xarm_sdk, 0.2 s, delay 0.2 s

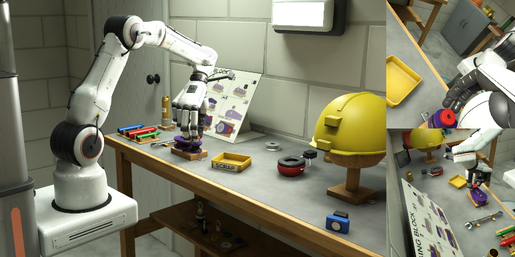R 536 29 83, 0 -1 -100, -91 -41 0, 39, tips 21 37 177, 34 96 178, 9 97 178, -14 57 94, -30 55 85. Base. Camera -511 -1127 533, 64 72 -26, 74 -67 -1
arm.set_servo_cartesian([536.0, 29.1, 82.5, 179.9, -0.8, -66.1])
arm.set_gripper_position(242)
arm.move_thumb(21.1, 36.6, 177.0)
arm.move_index(34.0, 96.3, 178.4)
arm.move_middle(8.5, 97.0, 178.0)
arm.move_ring(-14.3, 57.0, 93.7)
arm.move_little(-30.2, 55.2, 84.5)
base.move(0.0, 0.0, 0.0)

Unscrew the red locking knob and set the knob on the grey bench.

arm.set_servo_cartesian([536.5, 28.5, 81.5, 180.2, -0.1, -106.7])
arm.set_gripper_position(241)
arm.move_thumb(21.2, 36.6, 177.1)
arm.move_index(33.8, 97.2, 178.4)
arm.move_middle(8.5, 96.6, 177.9)
arm.move_ring(-14.4, 57.2, 93.0)
arm.move_little(-29.8, 54.9, 84.2)
base.move(-0.1, -0.1, 0.0)
